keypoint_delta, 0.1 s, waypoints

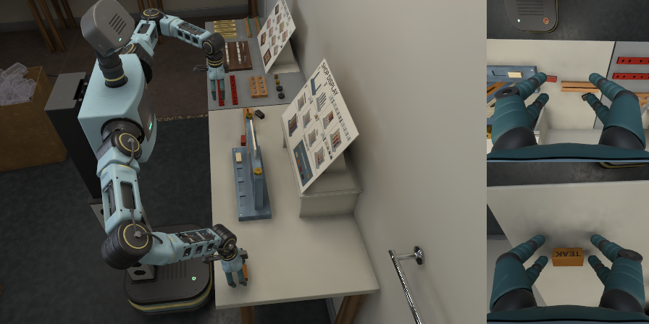R -61 1158 574, 17 99 1, -6 0 100, 65, tips 19 -41 131, 19 41 131, -19 41 131, -19 -41 131. L -142 939 1289, -1 100 0, -10 0 100, 60, tips 18 38 131, 19 -38 131, -19 -39 131, -19 38 131. Base. Camera 1180, -3 73 68, 100 4 0

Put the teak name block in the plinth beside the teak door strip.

R500500500499500512501500487t500507500i500495500m500494500r500506500 L500501500499500505500500496t500500500i500500500m500500500r500500500 B500500500
